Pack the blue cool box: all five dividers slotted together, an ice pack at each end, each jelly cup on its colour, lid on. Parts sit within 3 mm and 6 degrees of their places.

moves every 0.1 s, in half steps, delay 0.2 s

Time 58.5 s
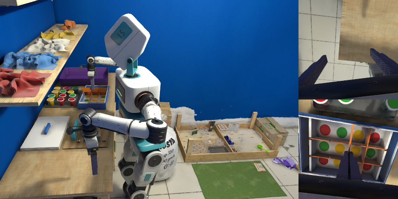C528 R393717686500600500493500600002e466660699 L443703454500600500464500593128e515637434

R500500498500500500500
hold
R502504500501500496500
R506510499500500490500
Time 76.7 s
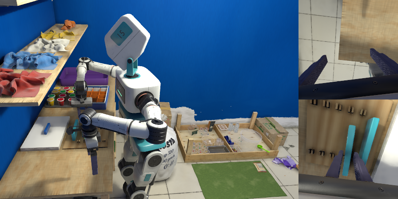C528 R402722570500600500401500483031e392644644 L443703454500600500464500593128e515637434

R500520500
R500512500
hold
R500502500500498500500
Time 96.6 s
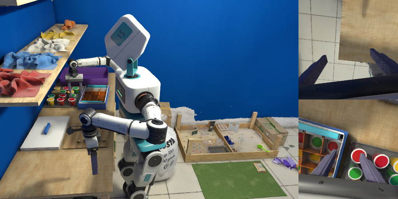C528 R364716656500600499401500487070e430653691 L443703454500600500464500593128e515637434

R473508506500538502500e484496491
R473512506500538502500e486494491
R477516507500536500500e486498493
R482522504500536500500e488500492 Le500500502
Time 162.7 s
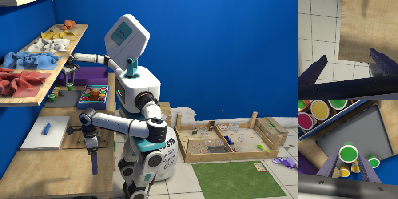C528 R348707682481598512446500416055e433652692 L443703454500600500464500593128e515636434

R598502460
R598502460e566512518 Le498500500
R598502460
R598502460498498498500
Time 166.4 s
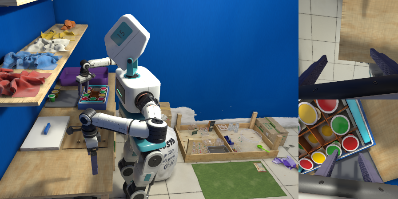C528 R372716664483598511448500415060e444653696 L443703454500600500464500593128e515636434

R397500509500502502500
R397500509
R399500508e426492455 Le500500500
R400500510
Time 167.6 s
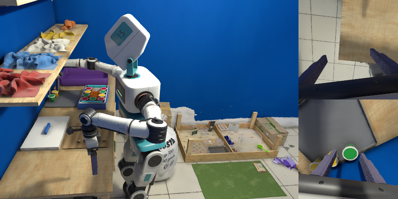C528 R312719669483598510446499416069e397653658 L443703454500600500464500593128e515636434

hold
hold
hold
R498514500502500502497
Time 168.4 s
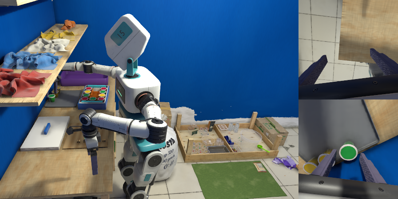C528 R309726669482598512445500416068e396656655 L443703454500600500464500593128e515636434

hold
hold
R500500500500500500497
hold
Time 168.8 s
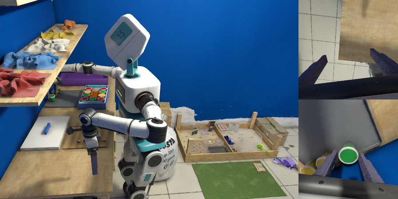C528 R309729670482598512445500416063e396657655 L443703454500600500464500593128e515636434

R500500500500500500497
hold
R500500500500500500497
hold
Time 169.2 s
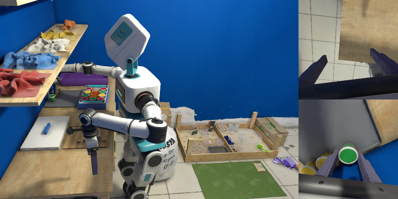C528 R309729670482598512445500416056e396657655 L443703454500600500464500593128e515636434

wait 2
R500484500
R500466500
R500444500
R504430501
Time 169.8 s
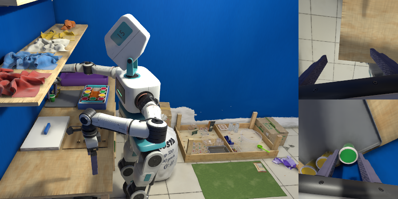C528 R309727670482598512445500416055e396655656 L443703454500600500464500593128e515636434

R521426510
R542432523500502500500
R568456538500504500500
R588480546498504500500
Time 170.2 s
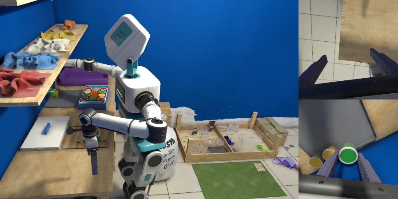C528 R312712671482598512445501416055e401649664 L443703454500600500464500593128e515636434

R599496549498504498500
R599500547500504498500
R597500548500504498500
R599500547498506498500
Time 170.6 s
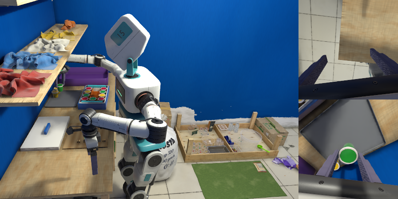C528 R332708681482598513443500418055e420650684 L443703454500600500464500593128e515636434

R599502549498506498500
R597502550500504498500
R597500550500504498500e591520531
R599500547500504498500e591524523
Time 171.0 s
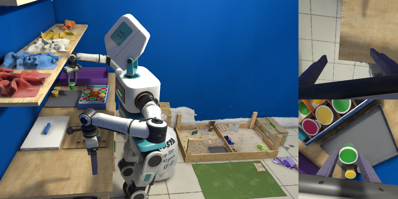C528 R353708691482598513439500420055e441653695 L443703454500600500464500593128e515636434

R597500548500504498500e590524517
R597502548500504498500e590516510
R597502550500506498500e591518504
R593502547e590516498
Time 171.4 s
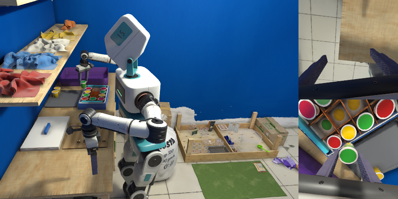C528 R374708701483598513437500422055e462658699 L443703454500600500464500593128e515636434

R571514535500504498500e569514495
R546526522e542510495
R519520510
hold
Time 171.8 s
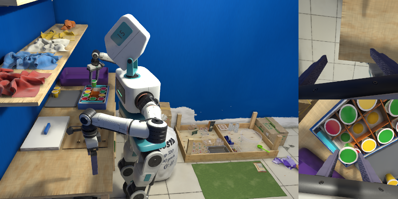C528 R392710710484598514434500424055e477661698 L443703454500600500464500593128e515636434

R500500500
hold
R500502500
R500516500
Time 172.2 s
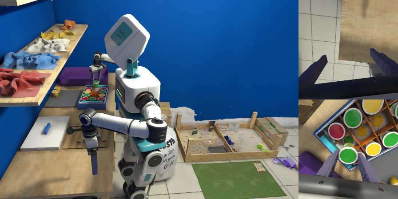C528 R394712711485598514434500424055e477661698 L443703454500600500464500593128e515636434

R500530502
R500542502
R500548502e510508498
R500544500e510512498
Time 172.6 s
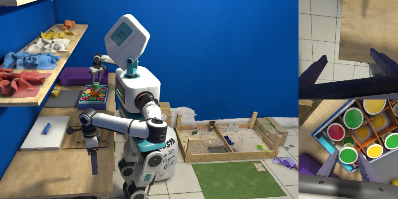C528 R394718711485598514434500424055e478661698 L443703454500600500464500593128e515636434

R500538500
R500528500
R500520500500500502504
R500512500
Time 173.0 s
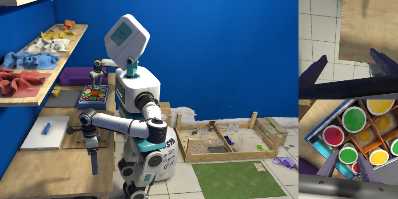C528 R394726711485598514434500425055e479662698 L443703454500600500464500593128e515637434

hold
hold
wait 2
R500492500
R500482500
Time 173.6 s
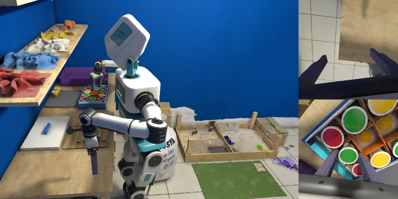C528 R394728711484598514434500425059e480663698 L443703454500600500464500593128e515637434

R500472500
R498466498500502498500e494498501
R487462499497510497500e474498504
R477464499495520495500e456496506
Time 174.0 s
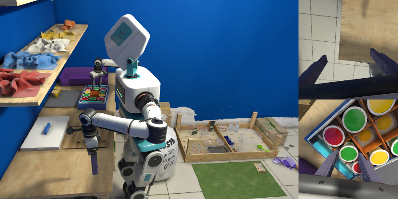C528 R394723711484598514434500425059e479662698 L443703454500600500464500593128e515636434

R471478498495528495500
R469490497492534494506
R466496495492536494500
R464500496492536494500
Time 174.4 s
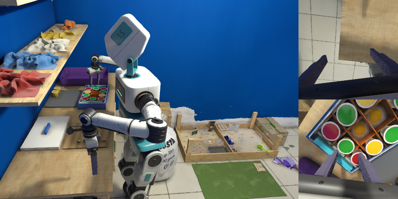C528 R389717711490599512423500437059e468660699 L443703454500600500464500593128e515636434

R464502496491536496500
R464500496491536496500
R466500495491536496500
R464500496491536498500
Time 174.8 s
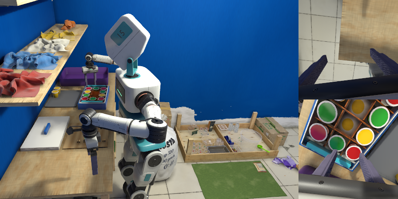C528 R381717710497600507408500460065e456657699 L443703454500600500464500593128e515636434

R464500496489536498500
R464500494489534498500
R462500494490534500500
R462500494490536502500
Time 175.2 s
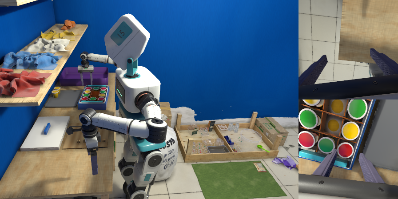C528 R373717709500600500401500487065e446655697 L443703454500600500464500593128e515636434

R462500494490536502500
R462498494490536500500
R460498497490536502500
R460500497491534504500
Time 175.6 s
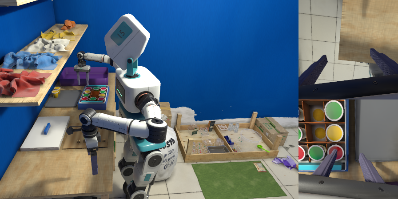C528 R365717708499600492401500514065e437653694 L443703454500600500464500593128e515636434

R460500497491534504500
R460500497491536504500
R458500495493536504500
R458500495493536506500
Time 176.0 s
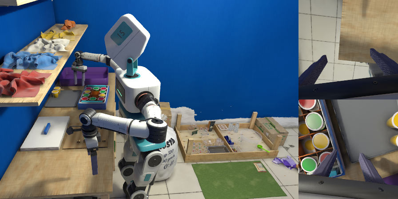C528 R356717707494599485408500540065e430652691 L443703454500600500464500593128e515636434

R458498497492536508500
R461498499492536508500
R458500497492534508500
R456500498494534508500
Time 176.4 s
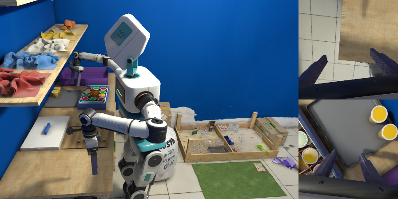C528 R347717706485597482423500564065e426651688 L443703454500600500464500593128e515636434

R459498499494536508500
R459498499494536510500
R459498501496536509500
R457498499496536509500
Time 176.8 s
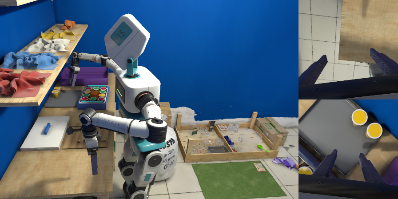C528 R338717706474595482443500582065e424651687 L443703454500600500464500593128e515636434

R457500499496536511500
R459500501496536511500
R460498503496536511500
R457498501498536511500
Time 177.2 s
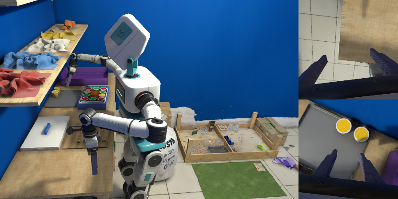C528 R329717706463592488468500595065e423652687 L443703454500600500464500593128e515636434

R459498501498536511500
R460498503498534511500
R460498505500536510500e490492492 Le500502500
R460500503500536510500
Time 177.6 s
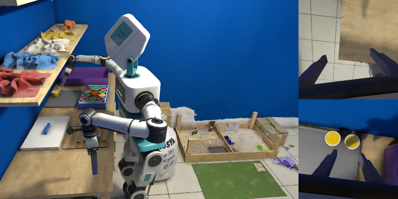C528 R320716706454589497495500600065e422652686 L443703454500600500464500593128e515636434

R460502503501536512500
R464508504503536512500
R468516505504536509500
R472520504504536509500
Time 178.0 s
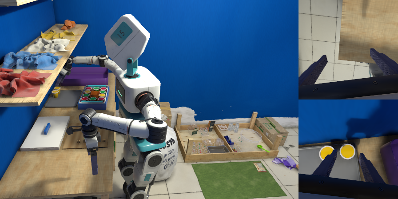C528 R311716707448585511521500598065e419651683 L443703454500600500464500593128e515636434

R482522504504530509500
R493520504502522508500
R499510504501512504500
hold
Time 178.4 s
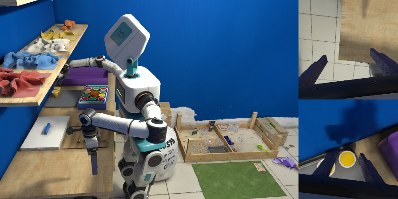C528 R306721708447581526544500590065e415652680 L443703454500600500464500593128e515636434

hold
R500512498
R502524498
R502530500
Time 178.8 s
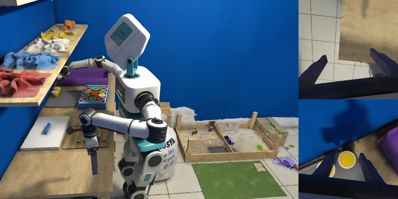C528 R306722708447580528547500588065e415652680 L443703454500600500464500593128e515636434

R500526500
R500516500
hold
hold
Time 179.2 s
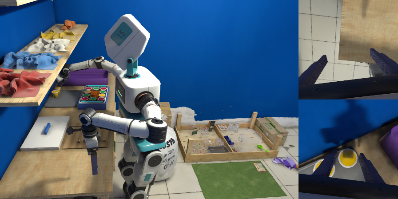C528 R306728708447580528547500588065e414654679 L443703454500600500464500593128e515636434

R500500500500500498497
hold
R500500500
hold
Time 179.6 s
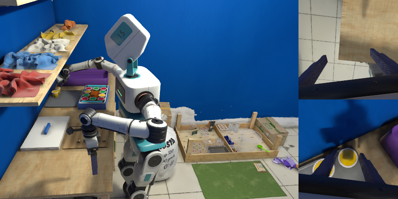C528 R306728708448581528547500588065e413654679 L443703454500600500464500593128e515636434

R500500500500500502497
R500500500
R500500500500500500497
hold
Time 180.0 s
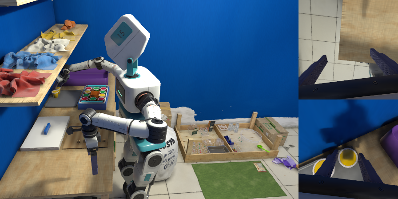C528 R306728708447580528547500588059e414654679 L443703454500600500464500593128e515636434

R500500500500500500497
hold
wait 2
R500484500
R500466500
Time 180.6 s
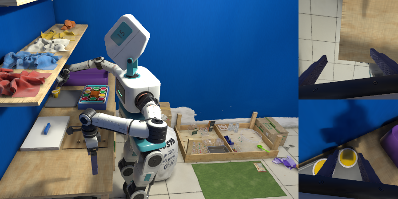C528 R306728708447580528547500588055e414654679 L443703454500600500464500593128e515636434

R500444500
R504430499
R515428493500492500500
R532436489500482500500
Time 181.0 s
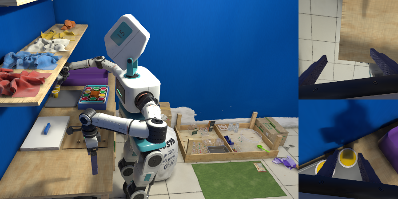C528 R306719708447580528547500588055e416651681 L443703454500600500464500593128e515636434

R553458482500474500500
R570476476500468500500
R580490472500464500500
R581498469498464500500
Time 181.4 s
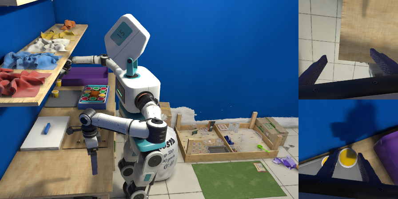C528 R315707705444580520533500594055e431652691 L443703454500600500464500593128e515636434

R581502469498464498500e584536526
R581502469500464498500
R581504467500464500500
R583502469500464500500
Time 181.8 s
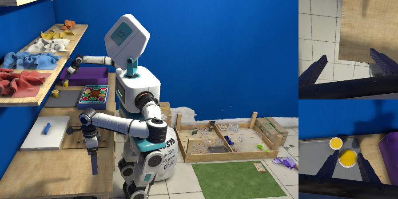C528 R333706698440580505507500600055e450659698 L443703454500600500464500593128e515637434

R584502471498464498500
R584502471498464498500
R583500469500464498500e567528495
R585500469500464498500e562526492
